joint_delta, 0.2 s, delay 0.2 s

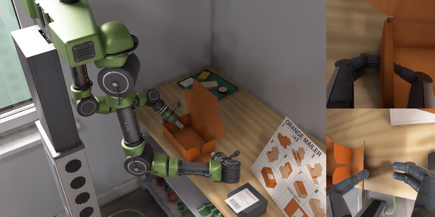R joints 37 -2 89 63 -106 52, 464 -297 83, 43 34 -84, 8 -94 -34, 48, tips 0 -33 129, 12 32 131, -12 32 131. L joints -3 -9 88 52 -58 53, 516 123 16, 59 -6 -81, -9 -100 1, 8, tips 0 16 129, 12 -9 130, -12 -10 130. Torso joints 731. Base. Camera -288 -1188 1296, 37 70 -60, 86 -51 -6

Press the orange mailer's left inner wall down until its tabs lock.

R496505484496506491501t500500500i500500500m500500501 L493495491506528483497t500498499i500501500m500501500 T499 B500500500
